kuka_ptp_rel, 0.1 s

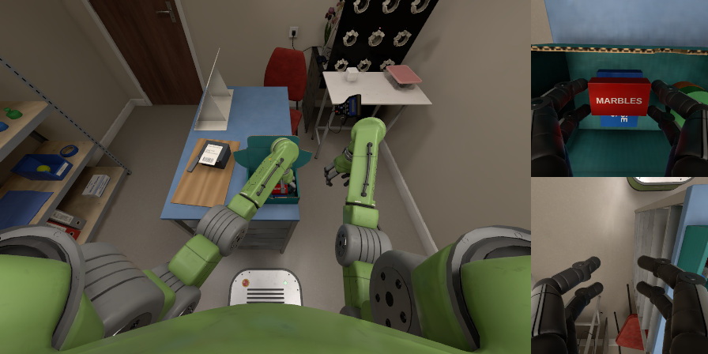R joints 13 -22 89 46 61 -149 -42, 474 -287 971, 0 0 -100, 0 100 0, 43, tips 18 -30 146, 18 30 146, -18 30 146, -18 -30 146. L joints -32 1 70 24 39 -117 -19, 488 -62 875, 0 0 -100, 1 100 0, 75, tips 19 45 147, 18 -46 147, -18 -45 147, -18 45 147. Torso joints 738. Base. Head 0 57. Camera 103 -1 1571, 54 0 -84, 0 -100 0

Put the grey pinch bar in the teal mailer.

R: GRIP(43.3)
L: GRIP(80.2)
